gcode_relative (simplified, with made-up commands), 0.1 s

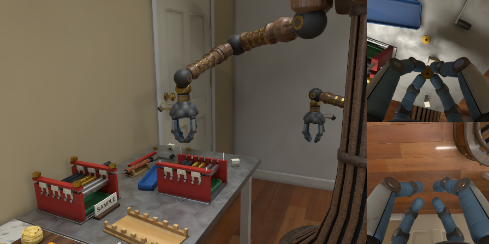R 421 -357 725, 0 -1 -100, 32 95 -1, 31, tips 0 -25 178, 26 0 179, 0 26 178, -26 0 179. L 465 589 899, 1 0 -100, 100 9 1, 20, tips 0 19 178, 20 0 178, 0 -20 178, -19 0 178. Base. Camera -685 1362 1309, 81 -54 -23, -56 -83 -3

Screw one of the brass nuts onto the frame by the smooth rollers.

T2 G91 G1 X-22.4 Y9.5 Z3.8 A0.2 B-0.4 C7.3 S5.4
